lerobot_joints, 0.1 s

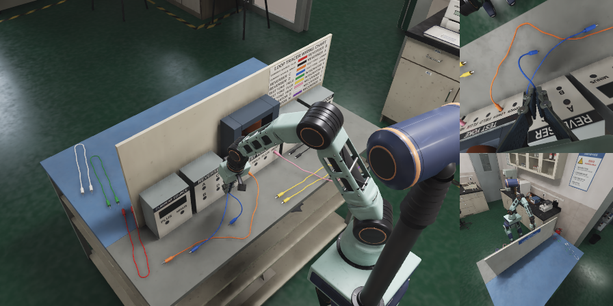R joints -31 29 -20 114 7 24 19, 537 97 959, 28 -5 -96, 18 98 0, 3. Torso joints 399. Base. Camera -171 751 2096, 52 -49 -70, -68 -73 0
{"j1.pos": -30.9, "j2.pos": 28.6, "j3.pos": -19.9, "j4.pos": 113.7, "j5.pos": 6.8, "j6.pos": 24.1, "j7.pos": 18.9, "grip.pos": 2, "t1.pos": 398.8, "forward.pos": 0.0, "left.pos": 0.0, "turn_left.pos": 0.0}

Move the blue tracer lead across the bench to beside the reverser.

{"j1.pos": -25.4, "j2.pos": 33.8, "j3.pos": -17.5, "j4.pos": 114.4, "j5.pos": 9.3, "j6.pos": 18.1, "j7.pos": 16.9, "grip.pos": 0, "t1.pos": 398.9, "forward.pos": 0.0, "left.pos": 0.1, "turn_left.pos": 0.0}
